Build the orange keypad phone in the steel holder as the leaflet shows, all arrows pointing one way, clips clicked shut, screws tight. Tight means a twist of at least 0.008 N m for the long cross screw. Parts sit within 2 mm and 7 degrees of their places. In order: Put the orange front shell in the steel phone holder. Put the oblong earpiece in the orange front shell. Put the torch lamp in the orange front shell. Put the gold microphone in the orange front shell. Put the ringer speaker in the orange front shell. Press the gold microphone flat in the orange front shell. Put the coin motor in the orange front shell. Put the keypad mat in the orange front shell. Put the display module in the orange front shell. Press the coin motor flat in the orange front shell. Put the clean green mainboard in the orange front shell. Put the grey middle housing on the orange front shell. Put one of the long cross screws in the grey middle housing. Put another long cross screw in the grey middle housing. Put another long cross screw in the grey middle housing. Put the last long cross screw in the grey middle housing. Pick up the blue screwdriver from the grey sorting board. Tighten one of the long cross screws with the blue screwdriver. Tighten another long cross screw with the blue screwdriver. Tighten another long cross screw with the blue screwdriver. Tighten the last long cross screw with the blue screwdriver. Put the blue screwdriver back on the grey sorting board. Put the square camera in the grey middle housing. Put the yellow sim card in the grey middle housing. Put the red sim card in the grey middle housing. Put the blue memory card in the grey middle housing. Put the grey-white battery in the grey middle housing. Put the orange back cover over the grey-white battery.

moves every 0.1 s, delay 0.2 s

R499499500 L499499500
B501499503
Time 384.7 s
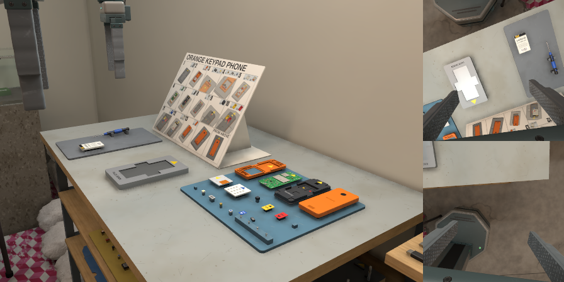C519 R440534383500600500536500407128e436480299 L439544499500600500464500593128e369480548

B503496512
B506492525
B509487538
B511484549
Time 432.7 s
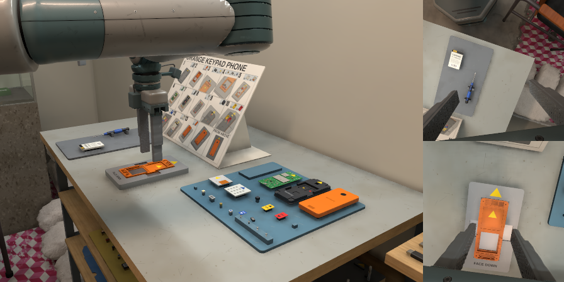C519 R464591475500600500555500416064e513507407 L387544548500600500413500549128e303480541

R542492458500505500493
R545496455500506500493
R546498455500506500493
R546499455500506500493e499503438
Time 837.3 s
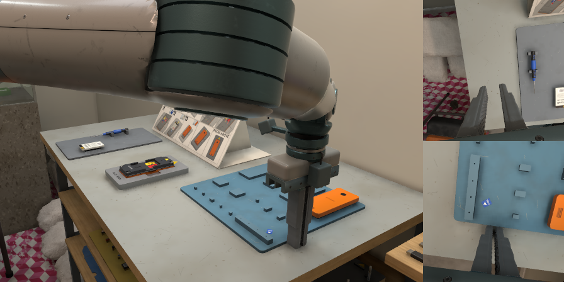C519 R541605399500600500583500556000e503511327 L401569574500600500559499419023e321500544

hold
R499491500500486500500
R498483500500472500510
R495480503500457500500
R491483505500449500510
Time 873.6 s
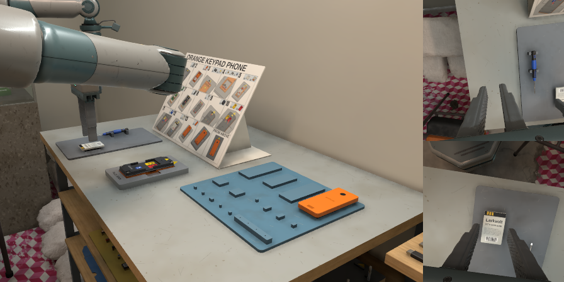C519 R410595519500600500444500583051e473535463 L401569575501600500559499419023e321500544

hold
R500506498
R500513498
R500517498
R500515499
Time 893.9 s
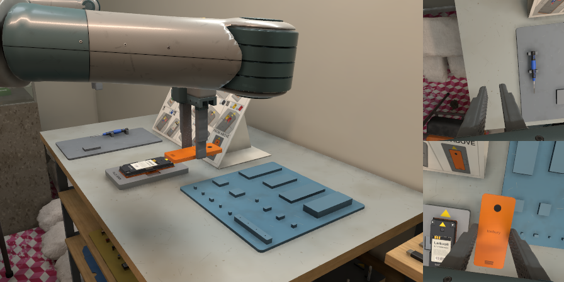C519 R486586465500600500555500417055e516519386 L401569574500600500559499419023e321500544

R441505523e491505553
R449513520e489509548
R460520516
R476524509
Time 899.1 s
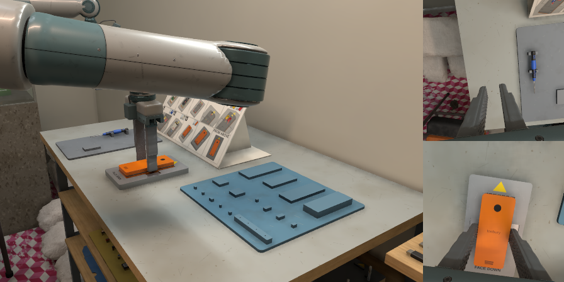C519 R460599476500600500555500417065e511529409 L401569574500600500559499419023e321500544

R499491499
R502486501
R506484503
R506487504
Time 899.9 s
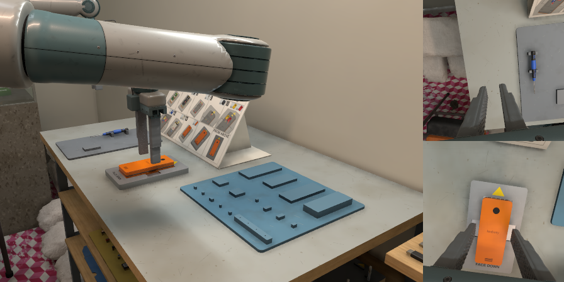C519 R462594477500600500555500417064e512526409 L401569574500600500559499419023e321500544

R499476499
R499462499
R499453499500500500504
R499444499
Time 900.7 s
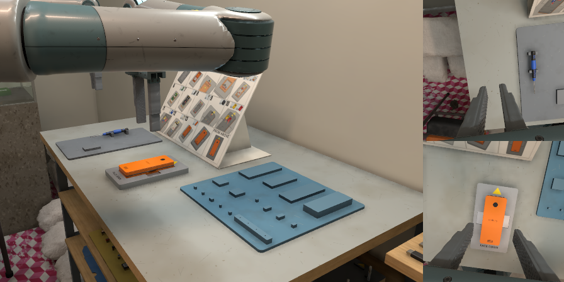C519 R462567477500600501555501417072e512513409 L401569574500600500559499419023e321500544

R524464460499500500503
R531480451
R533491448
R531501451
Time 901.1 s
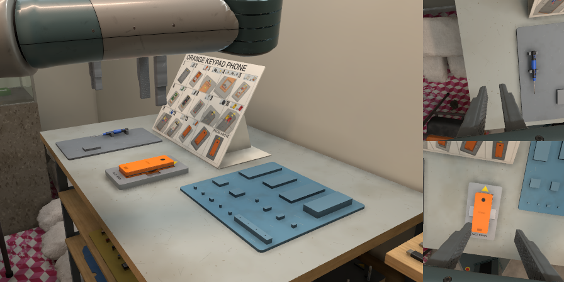C519 R468554467500600500555500417078e514506401 L401569574501600500559499419023e321500544

R526506458
R517513471
R509517483500500499503
R503514492
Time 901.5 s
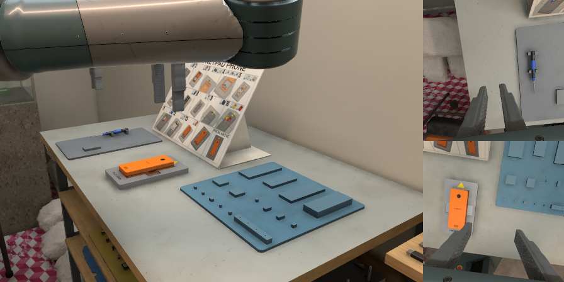C519 R479554451500600500555500417078e517507380 L401569574500600500559499419023e321500544

hold
hold
hold
hold
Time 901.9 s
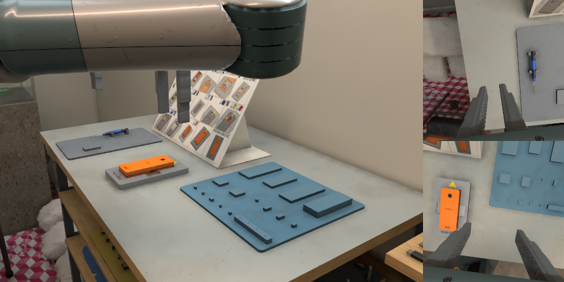C519 R481559448500600500555500417081e516510373 L401569574500600500559499419023e321500544

hold
hold
hold
R498499501
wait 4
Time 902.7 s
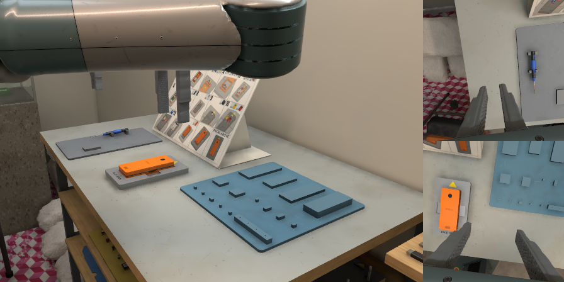C519 R481559448500600500555500417081e516510373 L401569574500600500559499419023e321500544

hold
hold
hold
hold
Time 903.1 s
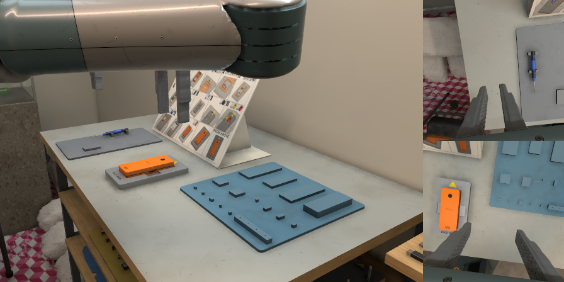C519 R481559448500600500555500417081e516510373 L401569574500600500559499419023e321500544

hold
hold
hold
hold
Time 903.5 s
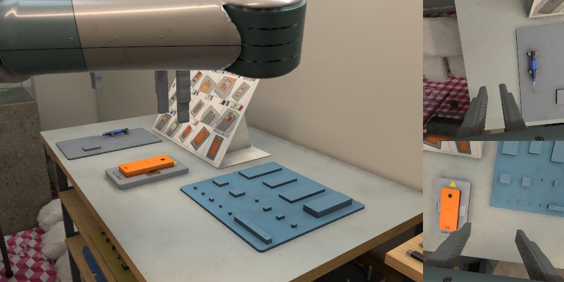C519 R481559448500600500555500417081e516510373 L401569574500600500559499419023e321500544

done
